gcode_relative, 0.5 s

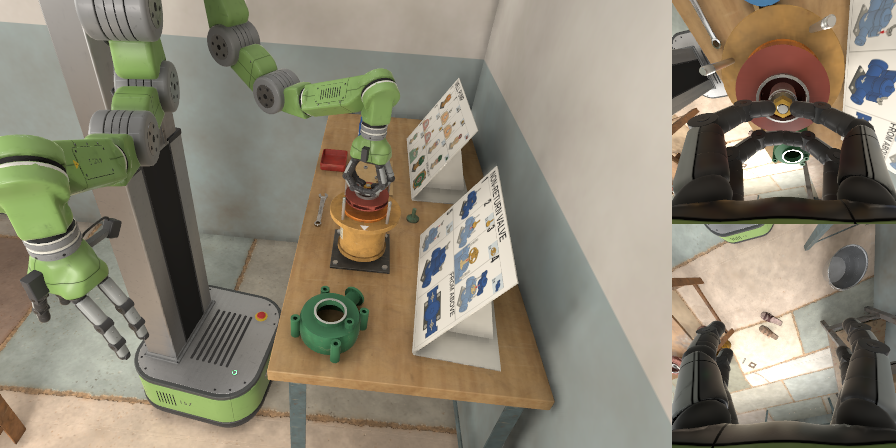R 204 -590 304, 0 0 -100, 99 -17 0, 126, tips 18 -74 147, 18 74 147, -18 74 147, -18 -74 147. L 509 -6 214, -1 -7 -100, 98 -20 1, 13, tips 19 13 131, 18 -16 130, -18 -5 130, -18 4 130. Base. Camera 619 -922 836, -15 77 -62, 97 23 5

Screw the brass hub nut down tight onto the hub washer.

T2 G91 G1 X6.1 Y-0.4 Z2.6 A0.2 B-0.1 C19.7 S14.7
T2 M100 (thumb) 0.0 19.9 13.3
T2 M100 (index) 0.0 -27.5 18.9
T2 M100 (middle) 0.0 -26.3 20.7
T2 M100 (ring) 0.0 26.0 20.4
